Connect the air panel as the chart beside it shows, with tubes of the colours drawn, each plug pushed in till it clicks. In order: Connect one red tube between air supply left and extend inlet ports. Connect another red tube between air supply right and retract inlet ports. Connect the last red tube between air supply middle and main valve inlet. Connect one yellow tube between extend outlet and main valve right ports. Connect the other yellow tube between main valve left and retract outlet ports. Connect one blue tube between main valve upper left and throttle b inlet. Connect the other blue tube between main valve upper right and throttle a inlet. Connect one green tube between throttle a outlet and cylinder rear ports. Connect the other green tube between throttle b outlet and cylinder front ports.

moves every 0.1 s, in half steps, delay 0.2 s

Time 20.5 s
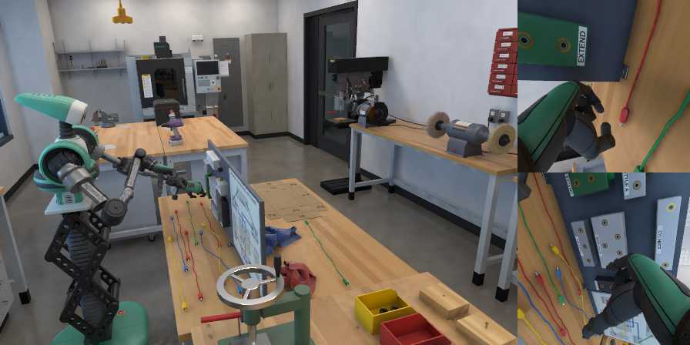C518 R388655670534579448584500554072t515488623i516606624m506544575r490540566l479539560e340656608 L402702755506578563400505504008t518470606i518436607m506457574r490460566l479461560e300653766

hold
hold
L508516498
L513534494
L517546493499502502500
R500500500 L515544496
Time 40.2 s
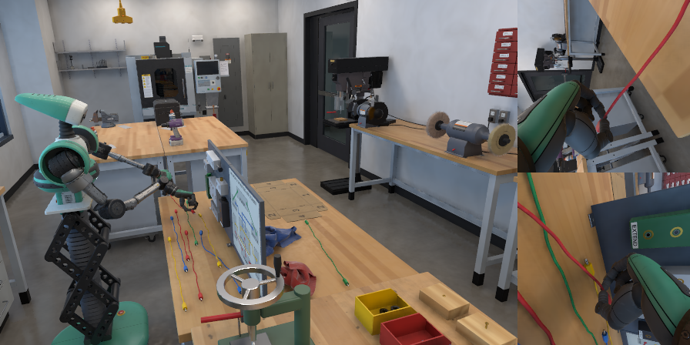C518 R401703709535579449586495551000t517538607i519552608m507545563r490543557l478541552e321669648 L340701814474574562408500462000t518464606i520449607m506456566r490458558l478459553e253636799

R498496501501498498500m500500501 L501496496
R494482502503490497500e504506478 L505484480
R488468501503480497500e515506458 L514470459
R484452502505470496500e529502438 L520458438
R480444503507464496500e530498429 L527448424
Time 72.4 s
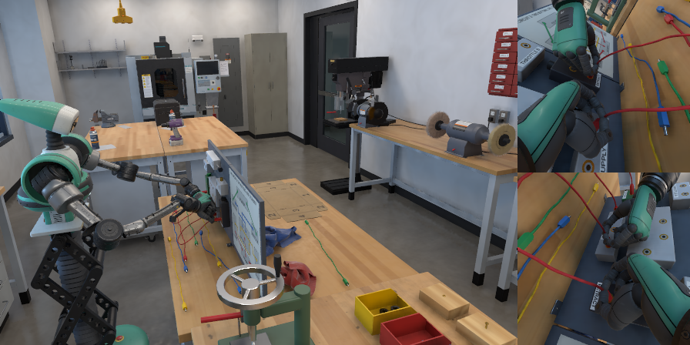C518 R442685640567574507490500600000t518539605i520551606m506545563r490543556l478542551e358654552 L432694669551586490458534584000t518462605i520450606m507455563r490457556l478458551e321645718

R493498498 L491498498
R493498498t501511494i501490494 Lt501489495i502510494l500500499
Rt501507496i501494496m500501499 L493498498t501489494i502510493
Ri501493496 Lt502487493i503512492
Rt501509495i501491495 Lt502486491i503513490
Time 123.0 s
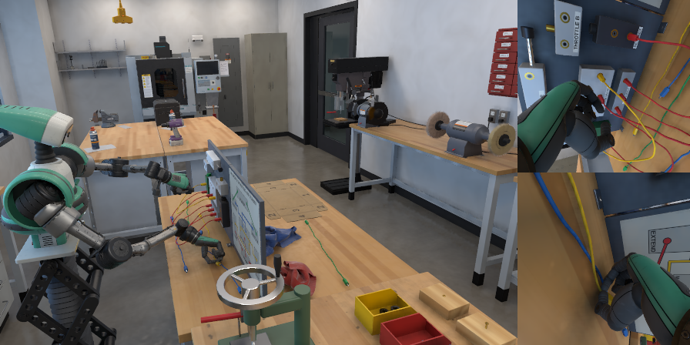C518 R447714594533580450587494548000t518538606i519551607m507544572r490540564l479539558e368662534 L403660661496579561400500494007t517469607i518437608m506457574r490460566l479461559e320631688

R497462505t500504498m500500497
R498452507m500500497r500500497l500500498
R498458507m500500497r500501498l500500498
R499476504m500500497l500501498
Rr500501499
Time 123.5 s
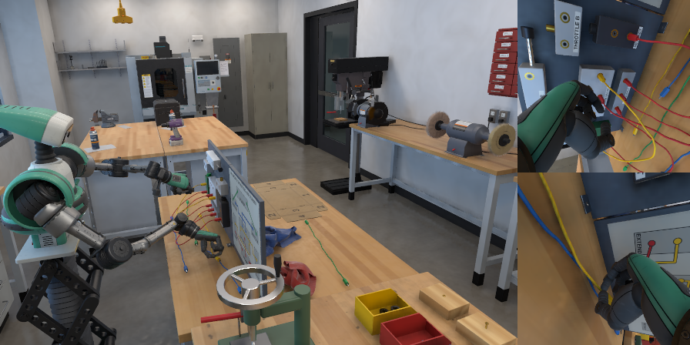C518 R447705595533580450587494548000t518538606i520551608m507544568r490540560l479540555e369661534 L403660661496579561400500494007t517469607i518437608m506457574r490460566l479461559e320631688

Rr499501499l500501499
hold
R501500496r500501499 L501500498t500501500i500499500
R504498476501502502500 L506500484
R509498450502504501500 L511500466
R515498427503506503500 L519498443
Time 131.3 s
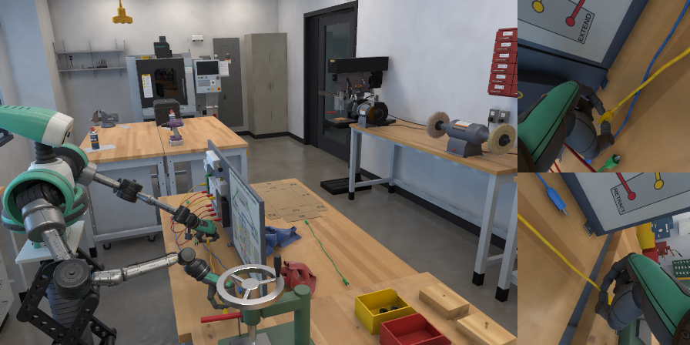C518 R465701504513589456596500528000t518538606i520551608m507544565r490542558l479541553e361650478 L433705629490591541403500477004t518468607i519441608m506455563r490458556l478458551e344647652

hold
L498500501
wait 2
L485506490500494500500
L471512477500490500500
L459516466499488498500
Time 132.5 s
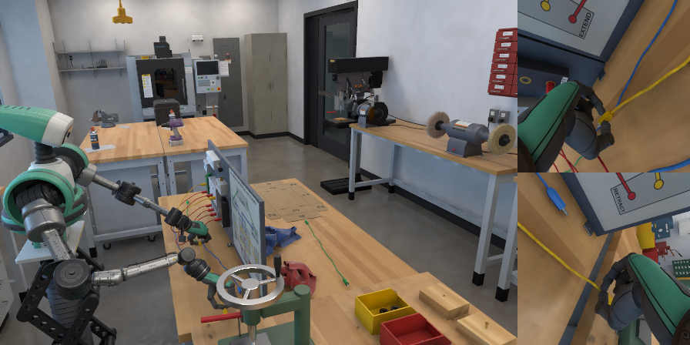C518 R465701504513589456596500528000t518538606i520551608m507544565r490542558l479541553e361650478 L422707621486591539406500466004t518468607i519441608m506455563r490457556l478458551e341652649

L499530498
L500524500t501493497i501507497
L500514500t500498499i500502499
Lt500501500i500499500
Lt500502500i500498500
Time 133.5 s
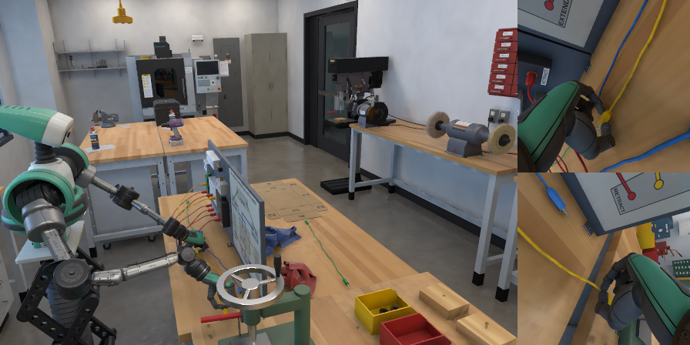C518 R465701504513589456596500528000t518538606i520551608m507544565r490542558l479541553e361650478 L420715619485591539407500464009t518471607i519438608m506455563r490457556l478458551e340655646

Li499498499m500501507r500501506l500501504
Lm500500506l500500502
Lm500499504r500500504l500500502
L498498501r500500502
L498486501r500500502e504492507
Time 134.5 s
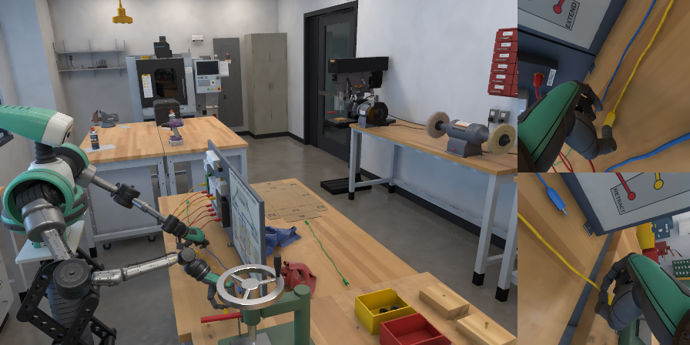C518 R465701504513589456596500528000t518538606i520551608m507544565r490542558l479541553e361650478 L420710619485590541407501464015t518474607i517432608m506457574r490459565l479460558e342653647

L509486473521498502500t500495499i501505500
L507490479517500502500
L503494489511500501500t500497500
Lt500502500
Lt500499499i500503499m500500499r500500499l501500499
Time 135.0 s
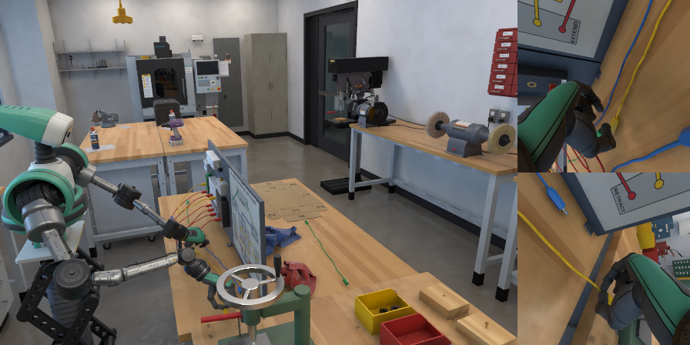C518 R465701503512589456596500528000t518538606i520551608m507544565r490542558l479541553e361650478 L422707614483582554407505464008t518470606i518436608m506457574r490460566l478461559e346650637

Lt500499500i500501500m500500501r500499500l501500500
Lt500498499i500502499m500499500
L501502502500496500500t500501500i500500501m500500501r500500501l500500501e505492496
L501504504500486500500t500500501i500499501e513484486
L502508506500476500500t500500501e519476472
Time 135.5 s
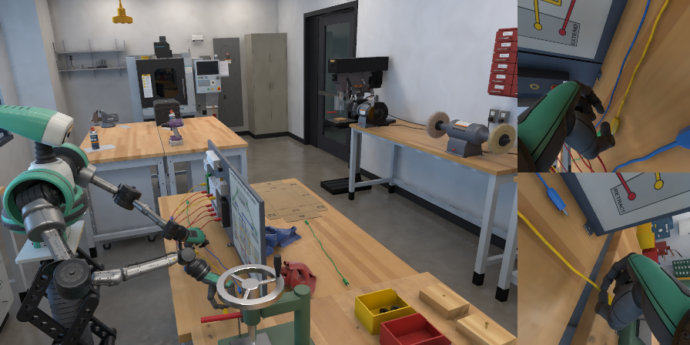C518 R465701504513589456596500528000t518538606i520551608m507544565r490542558l479541553e361650478 L422706614483582555407505464006t518469606i518438607m506456574r490459566l479461559e347650636

L502512506500466500500e521474455
L504512507500462500500e517476441
L502512508500464500500e514480438
L499516504500474500500e510482445
L499522504500486500500e505486457
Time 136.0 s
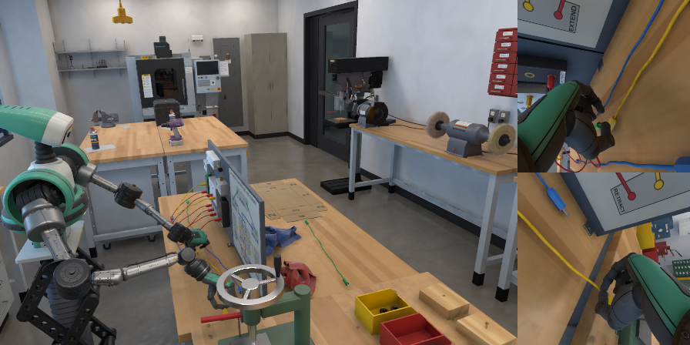C518 R465701504512589456596500528000t518538606i520551608m507544565r490542558l479541553e361650478 L422709615470582549419505442007t518469606i518437608m506457574r490460567l479461560e351644624

L501526502499494498500t500495500i500505500
L501526502
L500522500i500506500
Li501506500
hold
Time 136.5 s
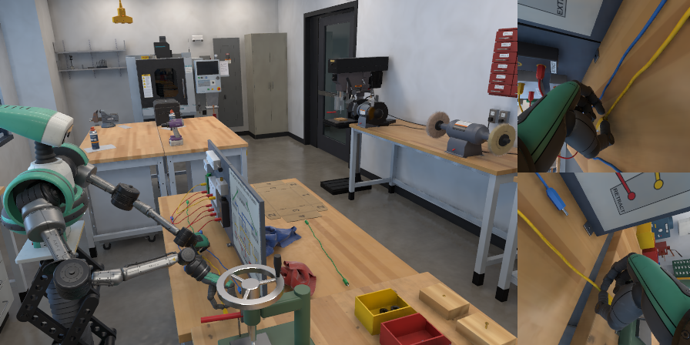C518 R465701504513589456596500528000t518538606i520551608m507544565r490542558l479541553e361650478 L422715616465582546425506434001t517465606i518441608m506457574r490460567l479461560e351642616

Lt501499500i501505500
Lt500498500i500505499
Lt500497500i500505499
Lt500497500i501505499
Lt500502500
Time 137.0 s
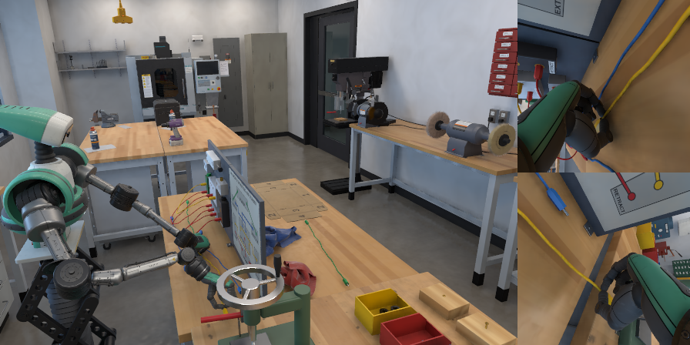C518 R465701504513589456596500528000t518538606i520551608m507544565r490542558l479541553e361650478 L423715616466582546425506434000t517463606i519445608m506457574r490460567l479461560e351642615

Li501505499
hold
L497502497i500505499
L497492497
L497480497i501504499
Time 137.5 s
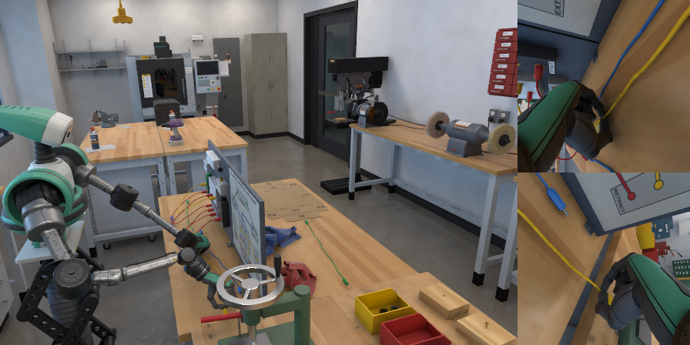C518 R465701504513589456596500528000t518538606i520551608m507544565r490542558l479541553e361650478 L423715616466582546425506434000t517464606i519448608m506457574r490460567l479461560e351642616

L499470498t500496499i500502499r500500499
L501460498t501493498i501504497m500500497r500500497l501500497
L505452496t500494498
L505458495m500500497r500500497
Lm500500497r500500497l500500497
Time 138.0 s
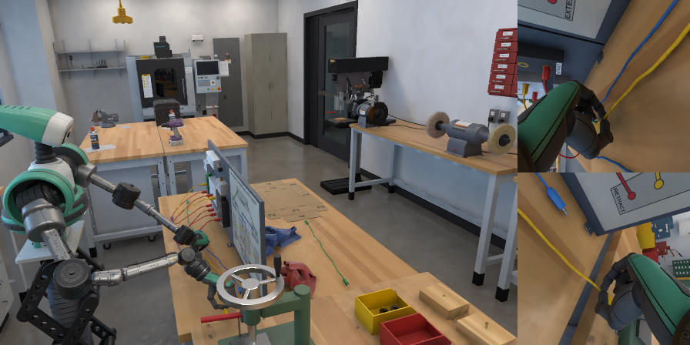C518 R465701504513589456596500528000t518538606i520551608m507544565r490542558l479541553e361650478 L423708615466582546425506434000t518464607i519449608m506457573r490460565l479461558e353641621

L500494500m500500497r500500497
Lm500500497r500500497
Lm500500497l500499498
Lr500499498
Lm500499498
Ll500499499
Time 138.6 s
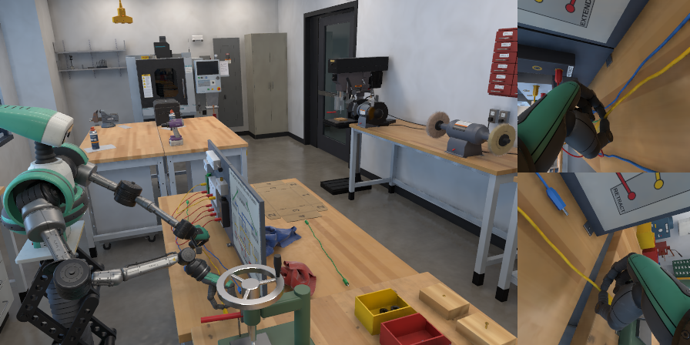C518 R465701504513589456596500528000t518538606i520551608m507544565r490542558l479541553e361650478 L423704615466582546425506434000t518464607i519449608m506456566r490459559l479460553e353641622

Lr499499499
hold
L500498500r500499499
R497486503500496500500 L501484496500508500500
R491468507500490500500 L502466491501518502500
R486448510500484500500 L503444487501528502500
R483436515500480500500 L502430483501534502500
R483432521500476500500 L499424488500538500500t500495498e505476569
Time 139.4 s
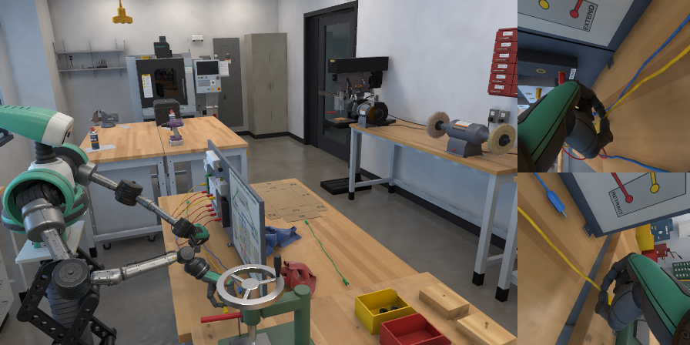C518 R464698504514589457595500532000t518538606i520551608m507544565r490542558l479541553e360648475 L424700614469581549420505440000t518464607i519449608m506456566r490458558l478459553e353640628

R481436528501476502500 L498430499500540500500t500494497i501505497m500500499
R477444546501472502500m500500499r499501499 L496438516502540501500t500493497i501506496m500500498r499499499l500499499
R474450563501470502500 L494448531502540501500r499499498
R471460583500466500500 L489458549501542502500t500492496i501507495m500499498l500499499
R467470598502464499500 L484466563501542502500t501491496i502508495
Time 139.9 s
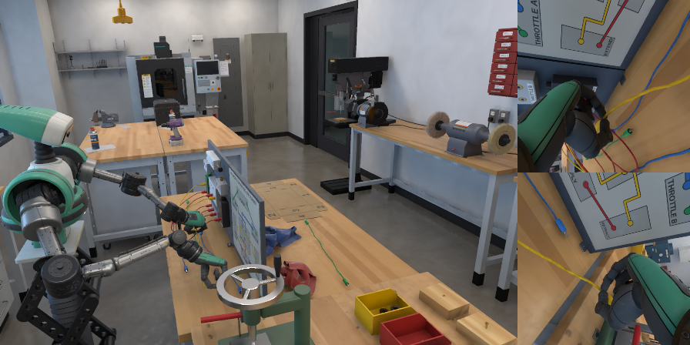C518 R459682513523589461586500552000t518538606i520551608m507544565r490542558l479541553e360641470 L424683614487581557405505470000t518464607i519449608m507456564r490458558l478459552e353635647

R466478609502464501500m500500501 L482472571501540502500
R466478609501464502500 L482474576501540502500t500493497i501506496r500499499l500500499e443472603
R466478609500464500500 L482474578502540501500t500494497i501505497e434468599
R466478609500464500500r500500501 L482474578502540501500t500495498l501500500e424468594
R466478609500464500500 L482474578501540502500e417468583
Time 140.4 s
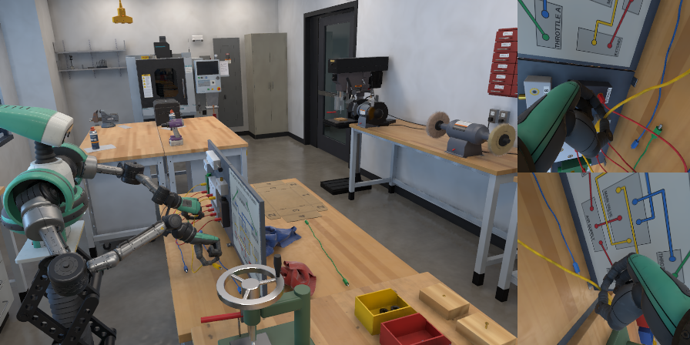C518 R452675538533589470566501575000t518538606i520551608m507544565r490542557l478541553e364644475 L421675630507581559400504506000t518463607i519449608m507455563r490457556l478458551e340629674

R467480607501464502500 L480474578501540502500t500494497i501506496
R467478607502462501500 L480474578501540502500t500493497i501507496
R467480607502462499500 L481476580501540502500t501492496i502507495
R467478607502464499500 L483476580501542504500t501491496i502508495
R466480609500464500500 L482476578503542503500
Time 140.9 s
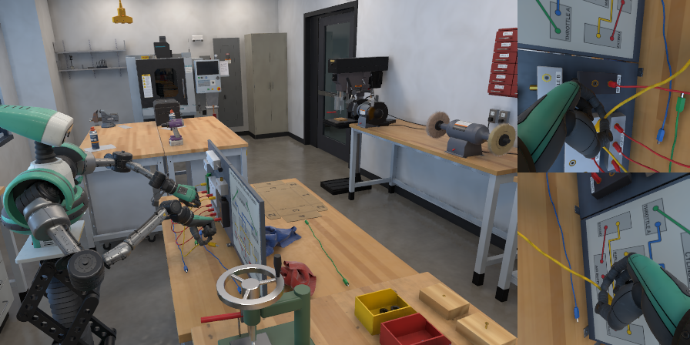C518 R444670566541590482539501592000t518538606i520551608m507544565r490542558l478541553e372647487 L417669649526580554408503540000t518463607i519449608m507455563r490457556l478458551e318621692

R468478609500464500500 L482476578501542502500
R467478607500464500500 L480476578501542502500
R469478606502464501500 L483478580501542502500
R472480607502464501500 L486478577501540502500
R478482601500468500500 L491480573501536502500
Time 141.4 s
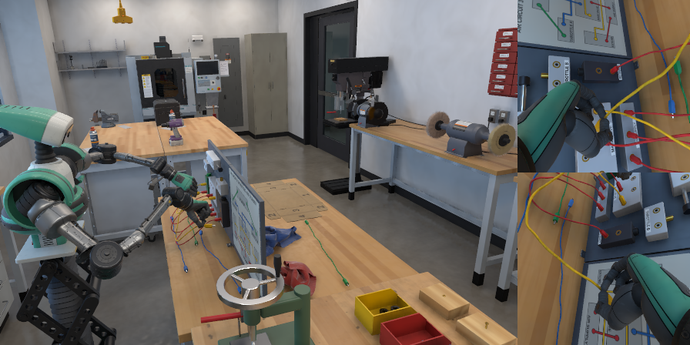C518 R437665594544590496508501600000t518538606i520551608m507544565r490542558l478541553e380647504 L414663669543580542429501570000t518463607i519449608m507455563r490457556l478458551e299613699

R484484594500472500500t500505497m500501499r500500499 L496482568501532502500
R493488587500476500500t501506497i501495497m500501498r500500498l500501499 L501486564501528502500
R499490585502480499500t501507496i501494496r500501498 L504488561500526500500
R501490585502482499500t501508496i501493496l500501499 L506492560500524500500t500494497i501506496
R503492584502482499500i501492495m500500499 L508492560501522502500t500496498i501504497
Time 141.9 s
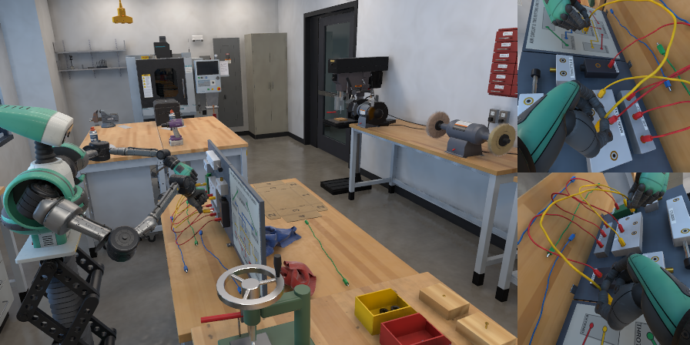C518 R433662619543590507483501599000t518538606i520551608m507545564r490542557l478541552e385643524 L413658687552580530450501587000t518463607i519449608m507455563r490457556l478458551e296612700

R504492574500484500500r500500499l500500499 L509492554501518502500m500501501r500501501e528500496
R504494559500488500500t500509495 L508492543500514500500l500501501e526498497
R501494535 L505496526500508500500m500501502r500501501
L502498508r500500501
Rt500506497i501494497 Ll501500501
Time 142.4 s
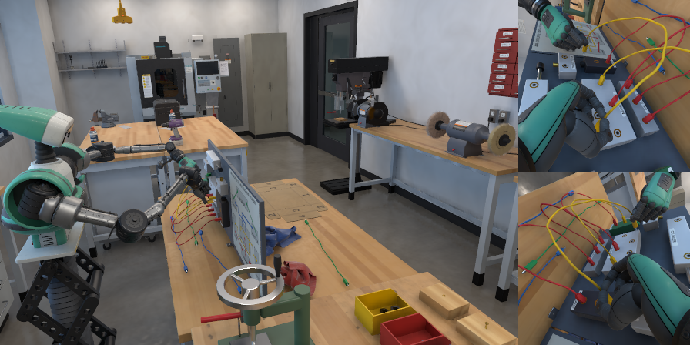C518 R434660637541590513470500595000t518538606i519551608m507545563r490543556l478542551e385637540 L416657700556580521464501593000t518463607i519449608m507456564r490458557l478459551e301613699

Rt501504498i501496498 L498498499502500499500
R500500500502498499500m500500501r500500501l501500501
Rt500505498
R500500500500500500500m500499502r500500502
Rl501499501 L500500500
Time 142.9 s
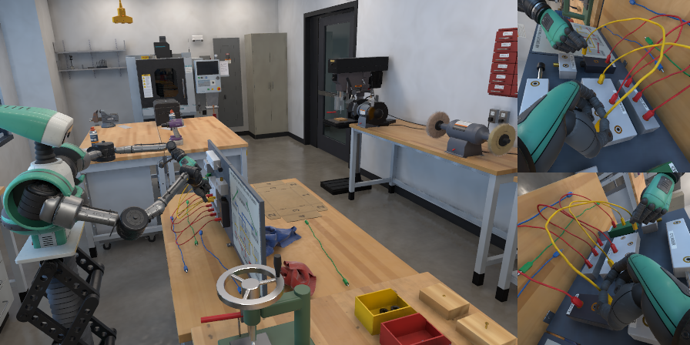C518 R434660638542590514469500595000t518538607i520551608m507545563r490543556l478542551e385637540 L416656700556580521465500594000t518463607i519449608m507456565r490457558l479459552e301613699

hold
hold
R502520499 L500520500
R502540499 L500542500
R504556499 L500558500500498500500
R504552499 L502556499
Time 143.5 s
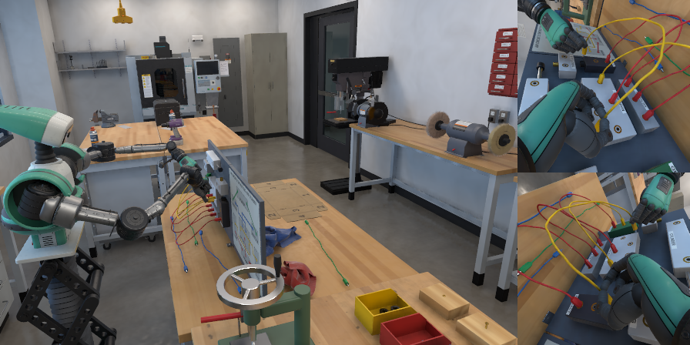C518 R434662638542590513470500595000t518538607i520551608m507544565r490543558l479541552e385639540 L416659700556580521465500594000t518463607i519449608m507456565r490457558l479459552e302614699

R504542499499502498500 L502542499
R504526499 L504526501
R508512500 L507512502
R511504503 L509504504
R512498505 L511500503
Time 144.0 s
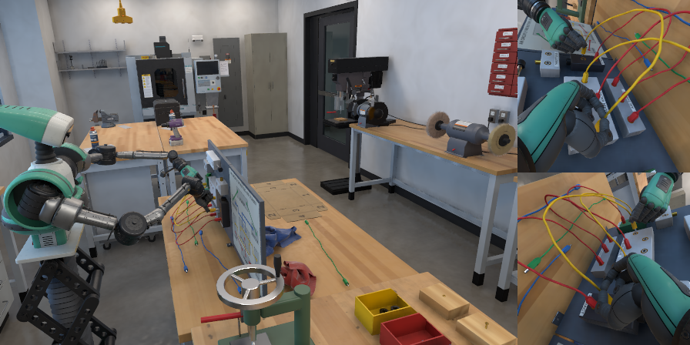C518 R436673638542590513470500595000t518538607i520551608m507544565r490543558l479541552e383642539 L416670701556580522464500593000t518463607i519449608m507456565r490457558l479459552e303617698

R512500505 L514498505
R514498505 L514498505
R515498502 L514498505
R511498501i500495497
Rt500506497m500501499r500500499 Lt500495498i501506497m500500499
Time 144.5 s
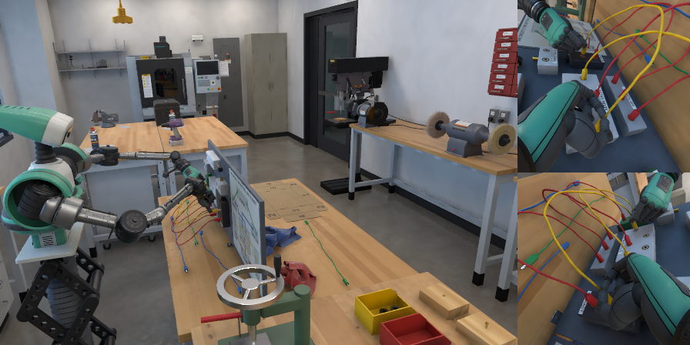C518 R438673639542590513470500595000t518538607i520551608m507544565r490543558l479541552e383640542 L419670702556580521464500593000t518463606i519449608m507456565r490457558l479459552e306618697

Rt500507496i501494496l500501499 Lt500494498m500499499r500500499l500500499
Ri502493496r500500498 Lt500493497i501507496
Rt501508495i502493495m500500499 Li501508496m500499499r500499498
R509502502t501512493i501489492 L509502504t501488494i503511493r500500499
R509502504t499513493 L512502505t501485492i502514491
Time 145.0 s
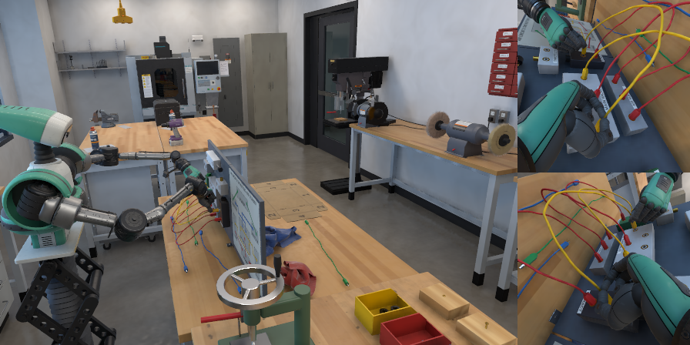C518 R439673639543590513470500595000t519538607i522551608m507545564r490543557l478542551e383640542 L419670702556580521464500593000t518463606i519449608m507455564r490458557l478459552e307618697

R514504505t499512494i497491494 L516502506i501512491
R522504504t501513493i501488492 L519504507r500499499
R524506504t501514492i502487491 L521504509
R528506505t502515491i503486490 L525504510
R531508506 L530506512
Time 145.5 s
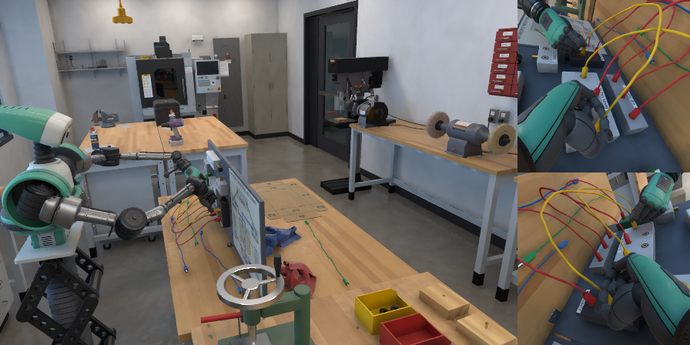C518 R440673639542590513470500595000t518538606i519551608m507545563r490543556l478542551e383638544 L420671702556580522464500593000t518462606i520450607m507455563r490457556l478459551e309619696

R535508507 L533508514
R537508506t501515492 L535506513500498500500m500500499
R537510506 L532508512l500499499
R535508505i503487491 L531506514
hold
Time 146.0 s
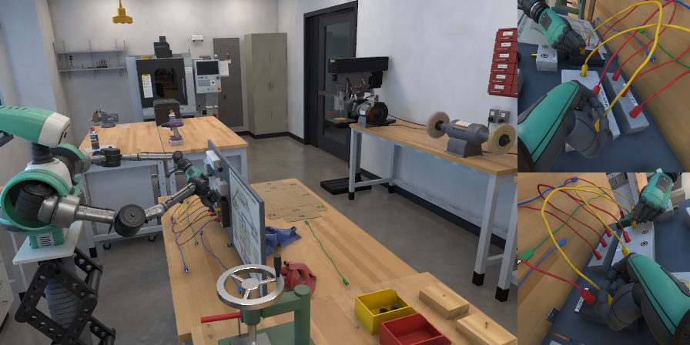C518 R441673640542590513470500595000t518538606i519551608m507545563r490543556l478542551e383637546 L422671703556580522464500593000t519462605i520450606m507455563r490457556l478459551e312619695

R532508504 L528506513
R521506502 L519504509e499490502
R513504501 L509502504
R501500498 L502500499
R497498497 L495498497
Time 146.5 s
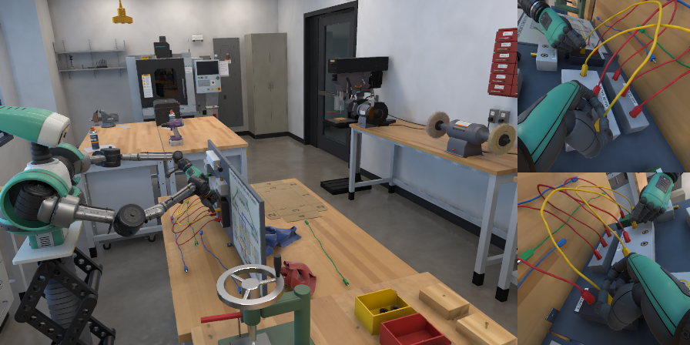C518 R441673640543589513470500595000t518538606i519551608m507545563r490543556l478542551e383638545 L422671703556580522464500593000t518462605i520450606m507455562r490457556l478458550e311618696

R495498495 L495496495
R495498495 L495496495
R495498497i503486490 Lt501490495i502510494
Rt501514492i503487491m500500499r500501499 Lt500494497i501507496
Rt501515490i503486489 Lt501492496i502508495
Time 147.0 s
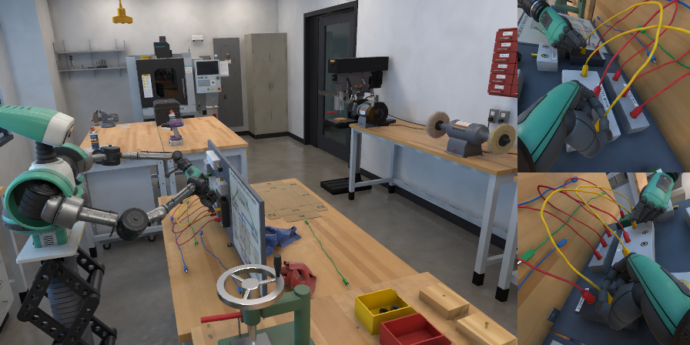C518 R441673639543590513470500596000t518539607i519551609m507545563r490543556l478542551e383639543 L421670702556580522464500593000t518462606i519449607m507455562r490457556l478458550e308617697

Lt500491495i501509494
Lt501489494i500510493
Lt502487493i502512492
Lt502487492i503512491
Rt501514491i503487490m500500501r499500500 Lt502488493m500500501r500500501l500500501
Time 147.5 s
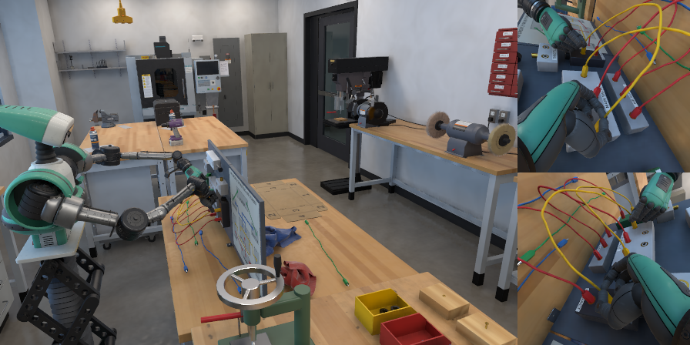C518 R440673639542590513470500596000t518539607i519551609m507545562r490543556l478542551e383639543 L421670702556580522464500593000t517462606i519450608m507455562r490457556l478458550e308617697

R496498499t500507495i501494494m499499504r500498502l501499502 L498498499t502494496i501504495m500501504r500502503l500500502
R498498499t500497499i500505498m499499509r500498507l501499503 Lt501502499i499493499m500501506r500502507l501503505
R500498500t500492501i499511499m499499510r500498506l501498507 L500498500t501507500i499488500m500501510l501503507
R496488499t500491501i499511500 L498492499t501508501i499488500r500501504l501501504
R486470495t500494500m500500504r500500502 L493478496t501507500i499492500r500500502l500500502
R484462481500504500500i499502500r500500502l500500502 L487466489t500502500i499498500m500500502r500500502l500500502
R492476457499514498500r500500502 L482462478500496500500
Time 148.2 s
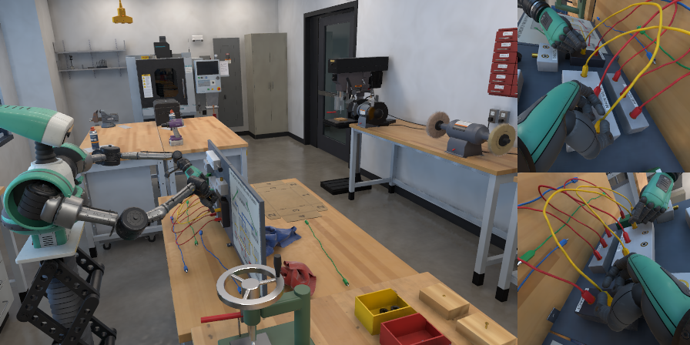C518 R440672639542590513470500595006t518532607i518562608m506543573r490541562l479539558e384639543 L421670702556580522464500593006t518468606i518438608m507456573r490459563l478460557e307617697

R505498428499526498500r500500502e507522428 L482468464500492500500r500500502
R514518409499534496500 L486482442500488500500l501500501
R520528401501536496500r500499501 L492492425502484499500r500501501
R522532399501538496500r500499501 L492498417502480499500r500501501
R524532398498540494500 L492500417500480500500
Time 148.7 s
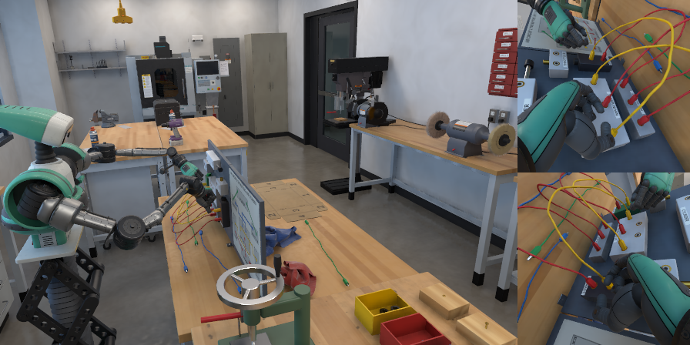C518 R440669624546589504489501599007t518531606i518563608m506543574r490541565l479539559e384645525 L417663693554580525458500591007t518469606i518437608m507456574r490459565l479461559e300613699

R524532400498540494500 L492500417500480500500e492484502
R524532400498538494500 L492500417500480500500
R524532400498538494500 L492496417499478498500
R524532398498540494500 L492496419499476498500
R524532400499540496500 L493492423499474498500
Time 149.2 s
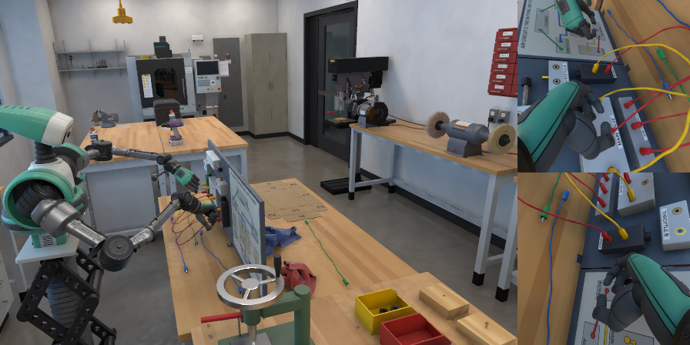C518 R446677598549586488522501597007t518531606i518563608m506543574r490540566l479540559e378651507 L414663673549580535443499582007t518469606i518437608m507456574r490460566l479461559e299611699

R526532399499538496500 L495490429500474500500
R526532399498538494500 L496490435499472498500
R526532397498540494500 L496488441499470498500
R524532400498540494500 L497486443499470498500
R524532400498540494500 L495486445500470500500
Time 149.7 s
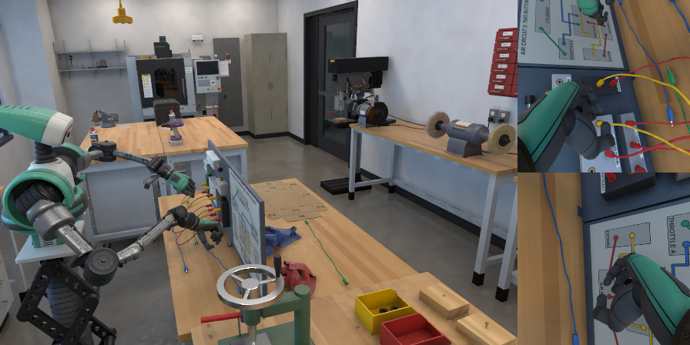C518 R452685572546584471554500584007t518531606i518563608m506543574r490540566l479540559e370654495 L412661655541580545427499568007t518469606i518437608m507456574r490460566l479461559e307613697

R526532399498538494500 L498490449499470498500e562502477
R527532403498538494500 L499496452499470498500
R531534417498538494500 L503502451502472499500
R537538446498536494500 L504512453500472500500
R549546489499530496500 L508522461500474500500
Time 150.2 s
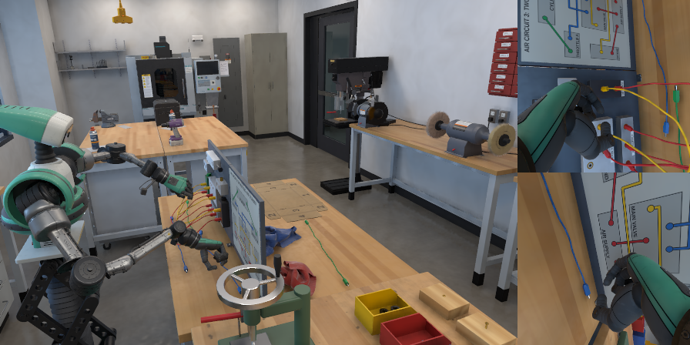C518 R457693546537582456579497562007t518531606i518563608m506543574r490540566l479540559e365656489 L411659642529579554412500547007t518469606i518437608m507456574r490460566l479461559e322615691

R554546522499522496500 L509526473500478500500
R546538537499514496500 L507524481502484499500
R530524533499508498500 L505516488499490498500
R514510519499504498500
L499500496500498500500
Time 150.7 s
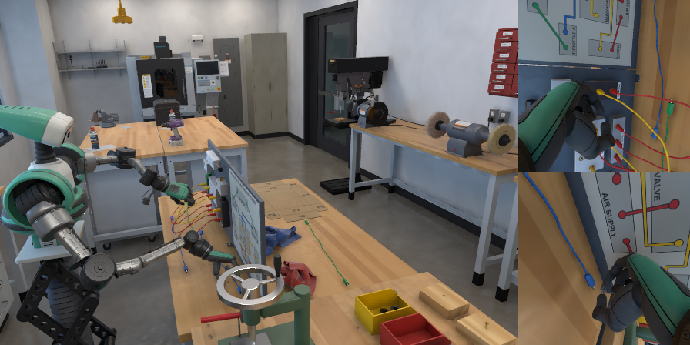C518 R468704545529580448590495543007t518531606i518563608m506543574r490540566l479540559e370659504 L412664634518579559404500530007t518469606i518437608m507456574r490460566l479461559e333619684

hold
hold
hold
R501500502
L501500502
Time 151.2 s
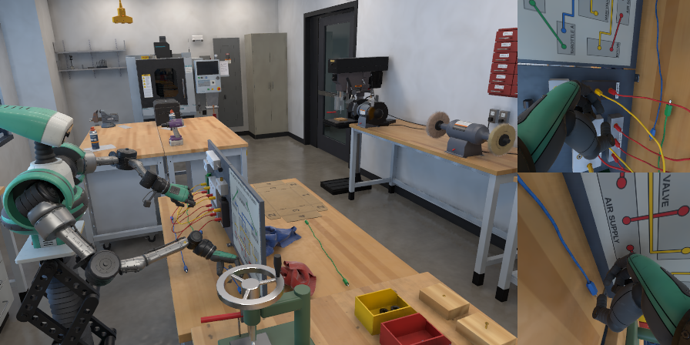C518 R469705546529580448590495542007t518531606i518563608m506543574r490540566l479540559e370659505 L412664634517579559404500528007t518469606i518437608m507456574r490460566l479461559e333619683

L501500502
hold
hold
R508514506500496500500
R515530510501492502500
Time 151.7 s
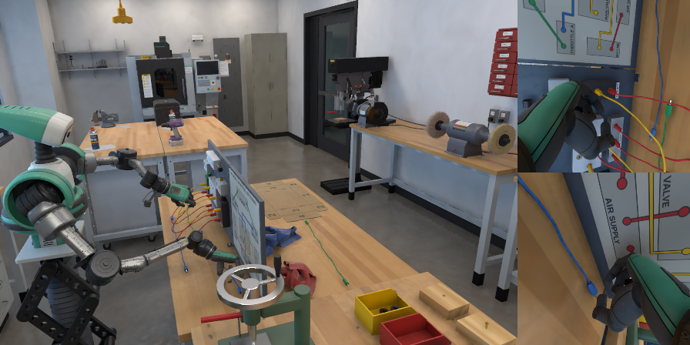C518 R469705546529580448590495542007t518531606i518563608m506543574r490540566l479540559e370659505 L412665634517579559404500528007t518469606i518437608m507456574r490460566l479461559e333619683

R515536510
R510532508t499503500i500497500
R504528505t500505500i501495500
R501524502
R498514501t500503500i501495500
